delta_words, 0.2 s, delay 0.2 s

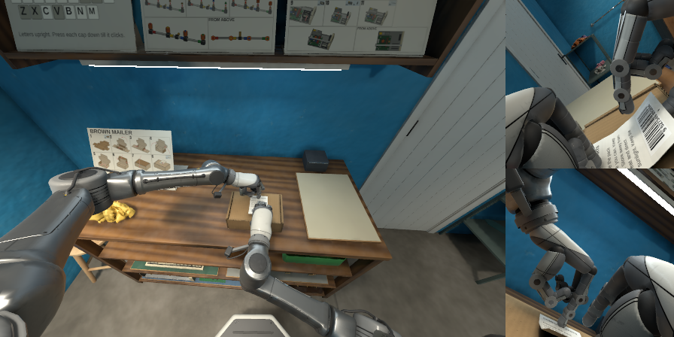R 26 571 368, 6 69 72, 20 -71 67, 11, tips 15 30 135, 17 68 136, 7 47 78, -11 43 71. L 21 593 452, 35 94 3, -93 35 -8, 0, tips 22 -47 87, 19 -53 134, 7 -47 81, -11 -43 72. Base. Head 1 43. Camera 1504, 0 69 73, 100 0 0

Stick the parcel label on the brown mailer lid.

R left 3 up 1 near 30 tipaway 0 close 2t500502500i500500500m500500503r500500500 L down 5 near 1 tipaway 0t500500500i500501500m500500500r500500500 B500500500 E500500
